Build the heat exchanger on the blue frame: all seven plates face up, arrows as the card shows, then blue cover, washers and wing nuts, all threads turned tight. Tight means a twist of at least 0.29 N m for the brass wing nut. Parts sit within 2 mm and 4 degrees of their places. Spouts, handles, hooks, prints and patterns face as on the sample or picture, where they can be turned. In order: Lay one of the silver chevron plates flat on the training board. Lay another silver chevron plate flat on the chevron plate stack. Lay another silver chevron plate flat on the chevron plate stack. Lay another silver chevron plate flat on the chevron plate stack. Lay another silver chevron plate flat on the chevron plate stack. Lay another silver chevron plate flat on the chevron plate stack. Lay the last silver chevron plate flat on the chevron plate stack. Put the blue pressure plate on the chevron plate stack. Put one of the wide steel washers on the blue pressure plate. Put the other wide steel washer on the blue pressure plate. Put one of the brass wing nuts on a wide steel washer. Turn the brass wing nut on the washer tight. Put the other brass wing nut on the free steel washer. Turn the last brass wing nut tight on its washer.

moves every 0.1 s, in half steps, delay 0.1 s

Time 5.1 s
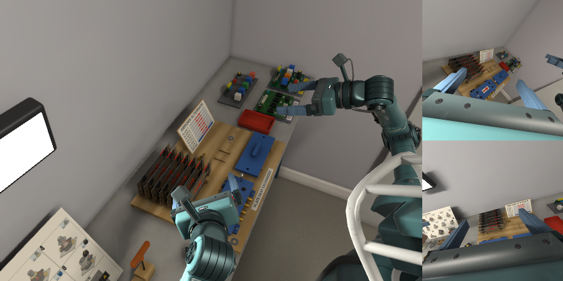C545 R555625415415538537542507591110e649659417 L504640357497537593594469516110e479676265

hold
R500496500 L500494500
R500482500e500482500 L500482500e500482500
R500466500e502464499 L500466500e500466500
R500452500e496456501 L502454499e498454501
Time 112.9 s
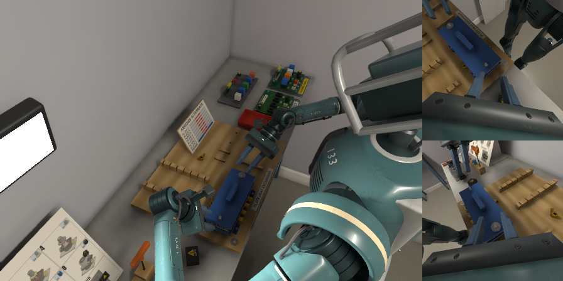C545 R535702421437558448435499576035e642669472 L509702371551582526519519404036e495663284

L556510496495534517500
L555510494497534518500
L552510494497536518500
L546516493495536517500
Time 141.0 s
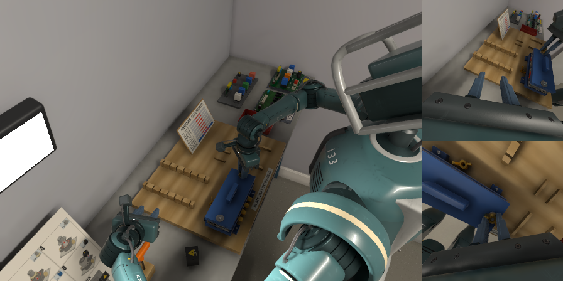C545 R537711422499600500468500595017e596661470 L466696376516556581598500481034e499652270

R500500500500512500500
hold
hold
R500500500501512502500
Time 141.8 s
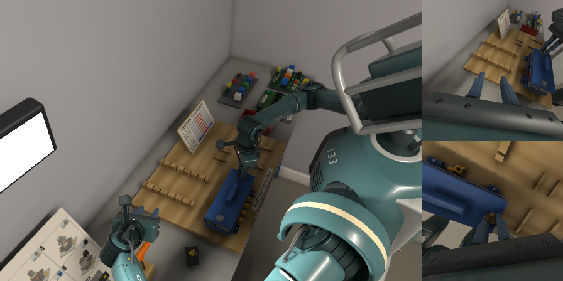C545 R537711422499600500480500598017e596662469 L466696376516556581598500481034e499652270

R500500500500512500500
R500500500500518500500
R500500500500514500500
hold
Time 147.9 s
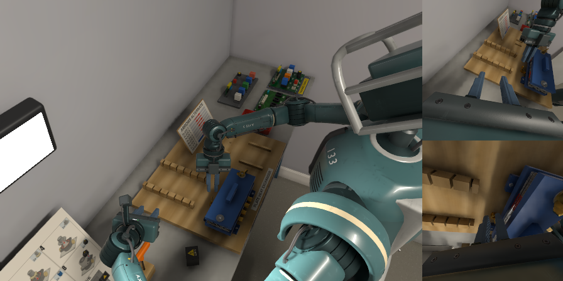C545 R511719410499593464600502502013e582669456 L466696376516556581598500481034e499652270

hold
R500502500
R499518493499500498500
R500536484
R500536484499498498500
R500526490
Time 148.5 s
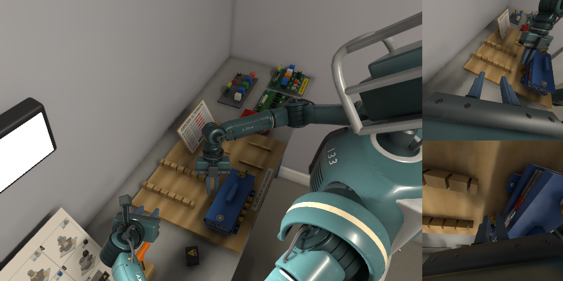C545 R511721409499593463600501502013e582670454 L466696376516556581598500481034e499652270

R499512496
hold
hold
R500500500500500500487
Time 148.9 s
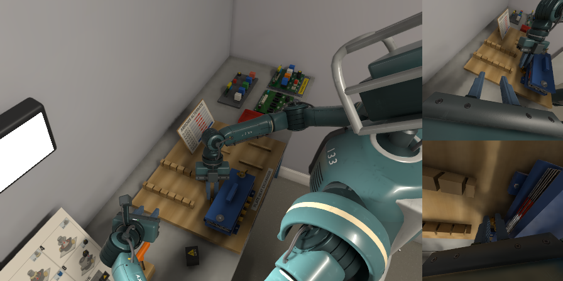C545 R511726407500593463600501503013e582671453 L466696376516556581598500481034e499652270

hold
hold
hold
hold
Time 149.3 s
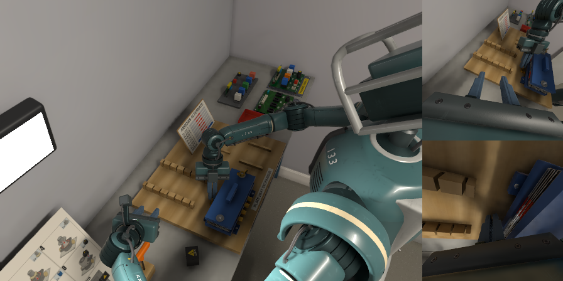C545 R511726407500593463600501503003e582671453 L466696376516556581598500481034e499652270

hold
R498494501
R498484504
R499458508
R499432511
R501416504
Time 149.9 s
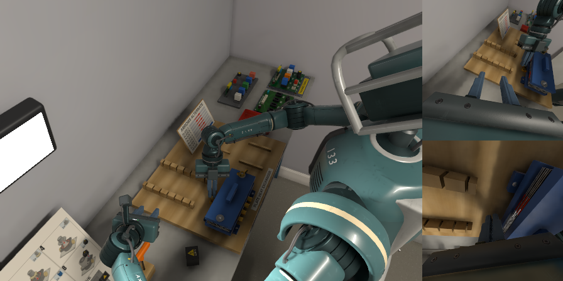C545 R511721408500593463600501503003e582670454 L466696376516556581598500481034e499652270

R504416492
R509436464
R515462433
R521484411
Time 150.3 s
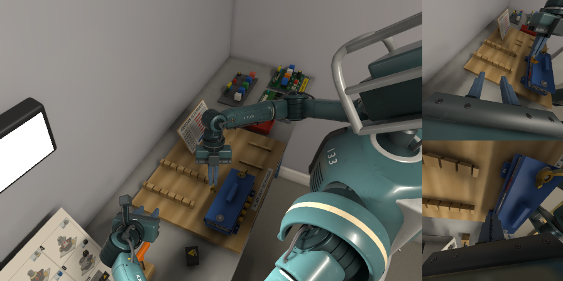C545 R512705406500593463600501503003e580664457 L466696376516556581598500481034e499652270

R521498406
R516508425
R511512453
R505510478
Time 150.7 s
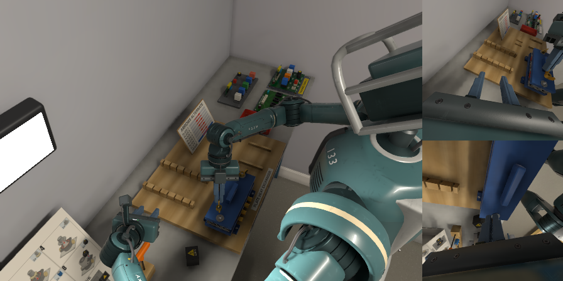C545 R516703388500593463600501503003e576666451 L466696376516556581598500481034e499652270

hold
hold
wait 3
R500500503
hold
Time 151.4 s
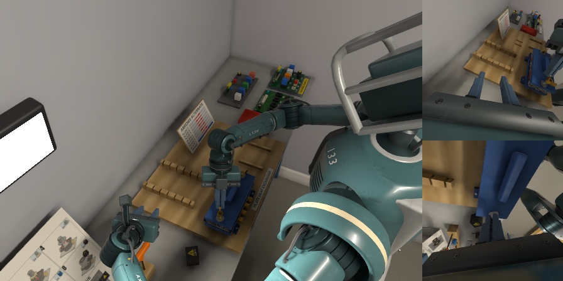C545 R516705385500593463600501503003e575667450 L466696376516556581598500481034e499652270

hold
hold
R500506500
R500512500498500501500
R500514500
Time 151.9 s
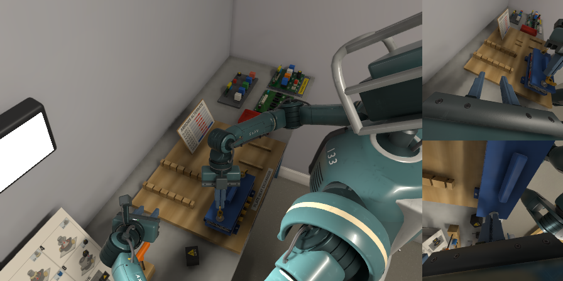C545 R516705385500593463600501503003e576667450 L466696376516556581598500481034e499652270

R500510500e506510498
R500508500e505510496
R502508499
hold
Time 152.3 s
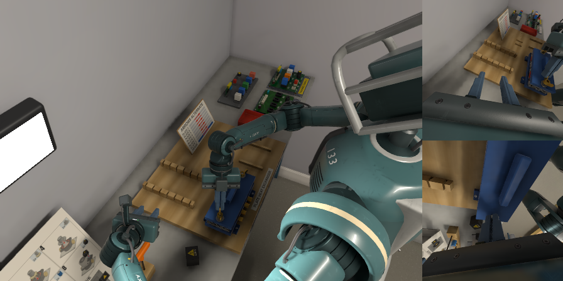C545 R516707385500592462600501503003e577669449 L466696376516556581598500481034e499652270

hold
R498502501500500500511
hold
hold
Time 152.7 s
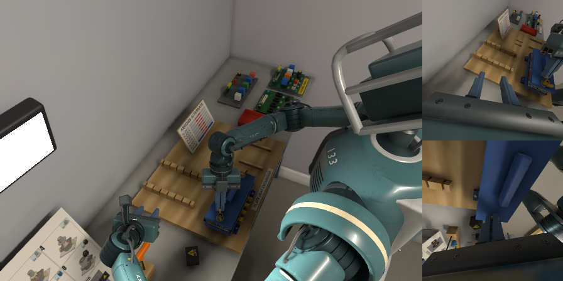C545 R516708385500592462600501503004e577669449 L466696376516556581598500481034e499652270

hold
R500494500
R500466500
R500440500
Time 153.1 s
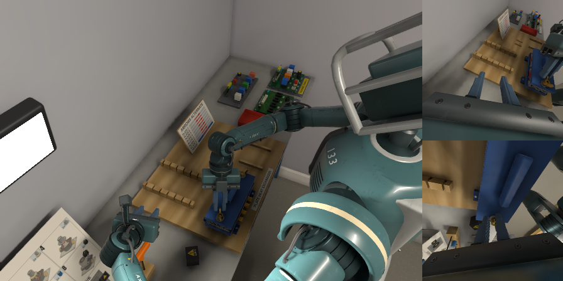C545 R516708385500592462600501503014e577669449 L466696376516556581598500481034e499652270

R502454499
hold
hold
hold
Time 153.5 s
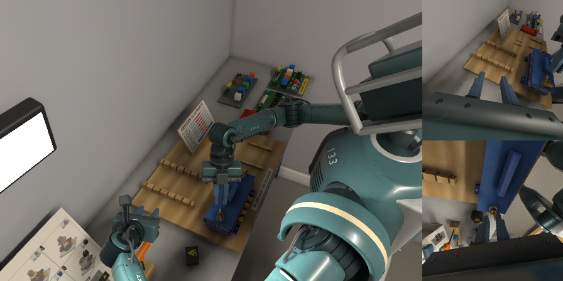C545 R516699385500593462600501503014e575665450 L466696376516556581598500481034e499652270

R500500500
B500500501
B501500511
B503500525
B504500533
B503501529
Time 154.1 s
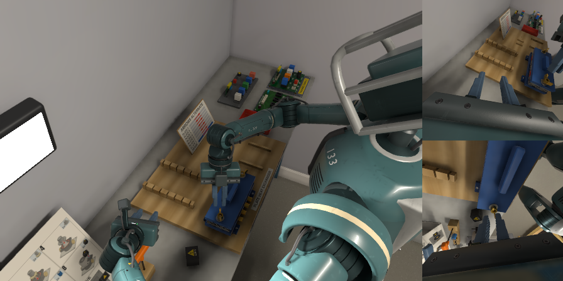C545 R515699382501592462600501506014e571665450 L465696372513556582599500485034e501652267

hold
hold
hold
hold
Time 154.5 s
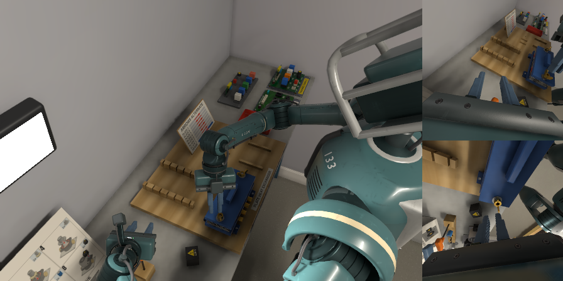C545 R513699378503593462599501512014e565665448 L463696364509556582599500490034e505652262

hold
R500500500503498500500
R504496502510488502500
R507494502518478506514
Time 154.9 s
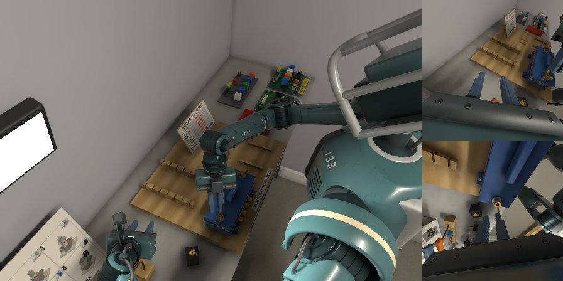C545 R513699378503593463599501512014e565665448 L463696365509556582599500490034e505652262

R511494501525472508500
R513496500526472507500
R511500501526470507500
R511504504525470508500
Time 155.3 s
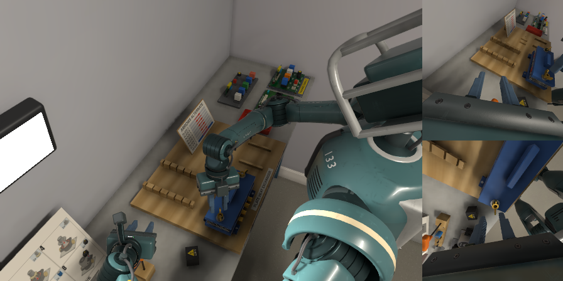C545 R515698378504598479595503530028e561660446 L463696365509556582599500490034e505652262

R507508505525472508500
R502510506523468507500
R500506503514442504500
R500502500504416502500
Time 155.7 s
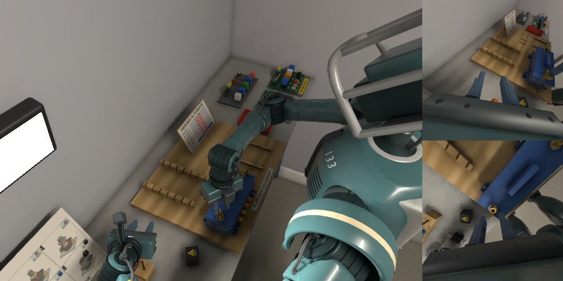C545 R516700379501600498585500552028e557655443 L463696365509556582599500490034e505652262

R500500500500404500500
R500500500499400498500
R500500500499400498500
R500500500499400498500
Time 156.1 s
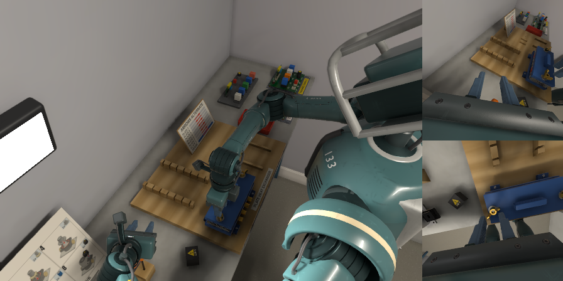C545 R517700379500600501534499594028e556651443 L463696365509556582599500490034e505652262

R500500500500400500500
R500498500498400501500
R500500500499398498500
R498500501499400498500
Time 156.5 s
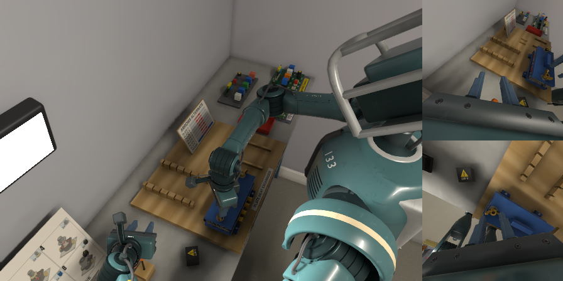C545 R517700379500600500460500592028e555647444 L463696365509556582599500490034e505652262

R500500500500400500500
R500500500500400500500
R500500500499400498500
R500502500499406498500
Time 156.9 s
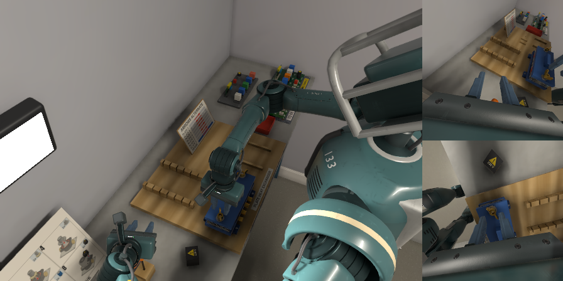C545 R516700379500600500408500540028e555644444 L463696365509556582599500490034e505652262

R500512500500442500500
R500522500500478500500
R500516500
R500506500
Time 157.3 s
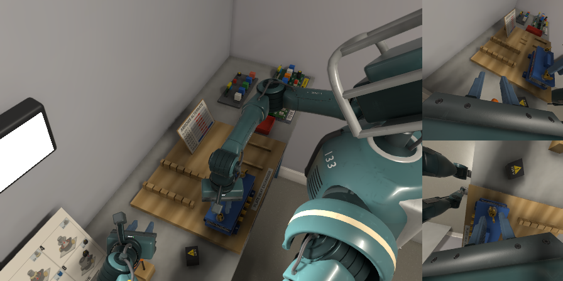C545 R517703379500600500400500496028e554643444 L463696365509556582599500490034e505652262

hold
hold
R501520502
R503538503500502500500
R501536504
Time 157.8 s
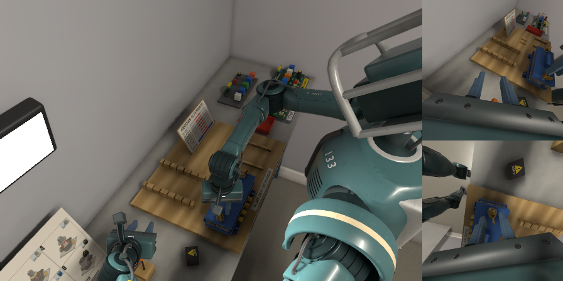C545 R517705379500600500400500496028e555644444 L463696365509556582599500490034e505652262

R500522503
R500512500
hold
hold
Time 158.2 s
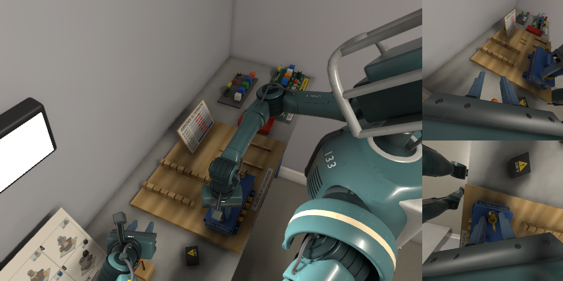C545 R517711380500600500400500497028e555647444 L463696365509556582599500490034e505652262

R500500500500500500472
hold
hold
hold
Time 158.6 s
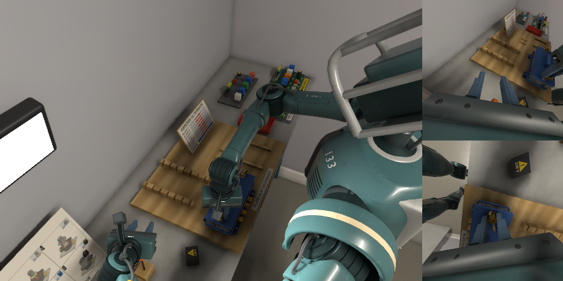C545 R517711380500600500400500497017e555647444 L463696365509556582599500490034e505652262

hold
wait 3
R500500500500540500500e504512502
R500500500500582500500
R500500500501598502500
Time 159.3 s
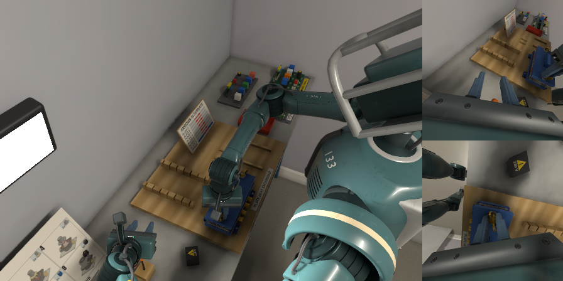C545 R517711380500600500400500508016e556648444 L463696365509556582599500490034e505652262

R500500500501598502500
R500500500501598502500
R500502500501598502500
R500502500501600502500
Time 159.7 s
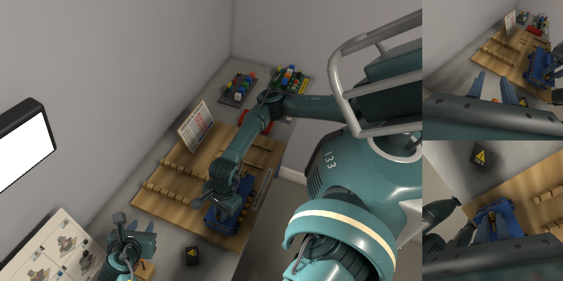C545 R517711380500600500431500573016e556652444 L463696365509556582599500490034e505652262

R500502500501600502500e507524497
R500502500501598502500
R500502500501592502510
R500502500500558500506
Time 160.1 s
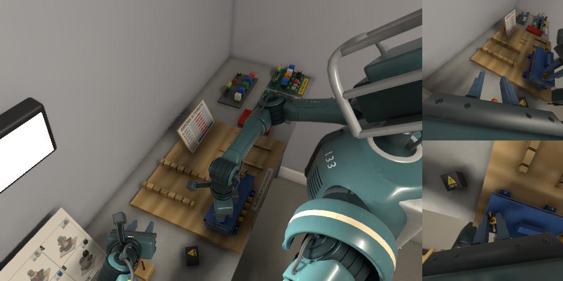C545 R517711380500600500498500600016e558656443 L463696365509556582599500490034e505652262

R500502500500520500500
hold
R500496500
R500478500
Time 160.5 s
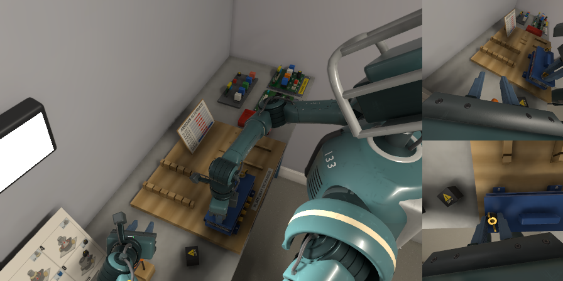C545 R517711380500600500524500597022e558658443 L463696365509556582599500490034e505652262

R503462503500500500478
R509470521
R516488536
R513498528
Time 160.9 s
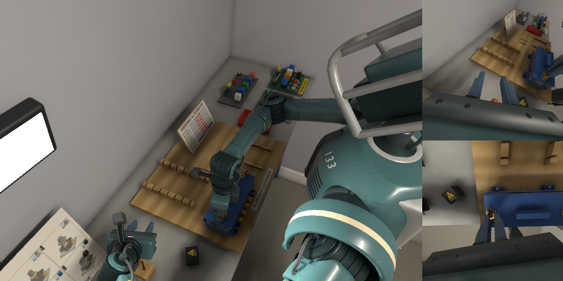C545 R518705381500600500524500597004e559656445 L463696365509556582599500490034e505652262

hold
hold
hold
R500512500
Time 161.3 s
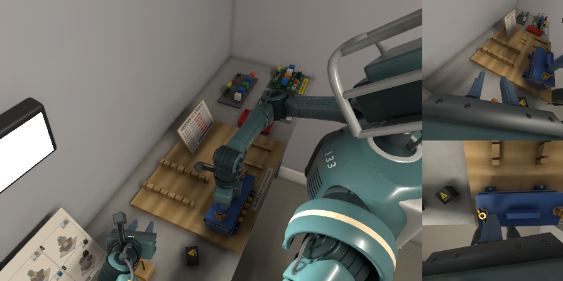C545 R519705385500600500524500597000e561656448 L463696365509556582599500490034e505652262

R502522499500498500500
R511516488500484500500
R520504476500472500500
R516500466500466500500
